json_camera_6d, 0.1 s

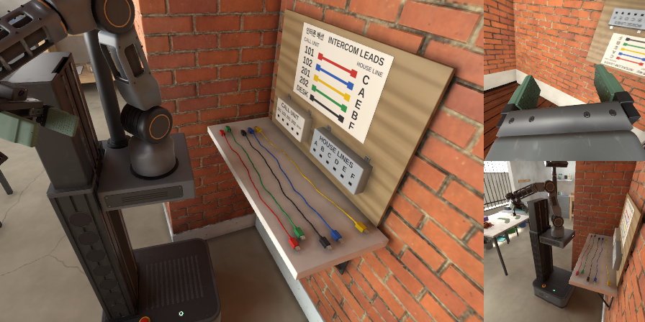R -320 -55 481, 94 34 7, 1 -24 97, 94. Base. Camera 679, 5 -80 -59
{"arm": {"position": [-0.320, -0.055, 0.481], "rotation": [-0.352, 0.909, 0.225, 0.011, -0.236, 0.972], "gripper": 0.094}, "base": [0.000, 0.000, 0.000]}

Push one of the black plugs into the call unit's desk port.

{"arm": {"position": [-0.320, -0.052, 0.482], "rotation": [-0.352, 0.909, 0.225, 0.011, -0.236, 0.972], "gripper": 0.094}, "base": [0.000, 0.000, 0.000]}
